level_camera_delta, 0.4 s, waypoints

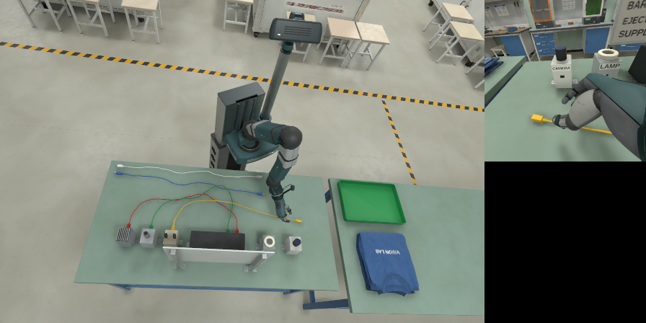R 454 1365 476, 68 72 -13, -29 10 -95, 17, tips 15 25 124, 15 70 125, 6 43 74. Base. Camera 2248, 12 85 51, 99 -14 0

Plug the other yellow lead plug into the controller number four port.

R560542497485491485501t500500500i500500500m500500499 B500500500
